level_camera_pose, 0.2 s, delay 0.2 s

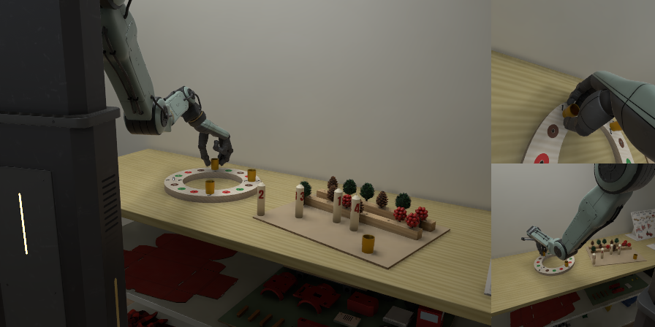R -108 450 1681, 0 100 0, 88 0 47, 29, tips 19 33 148, 31 80 150, 8 81 150, -13 52 68. Base. Camera 506, 0 26 96, 100 -1 0
R473613670500600500588500547029t500500500i500500500m500500500r500500500 B500500500

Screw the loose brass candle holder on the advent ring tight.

R473613670500600500553500585033t500497500i500503500m500502500r500499506
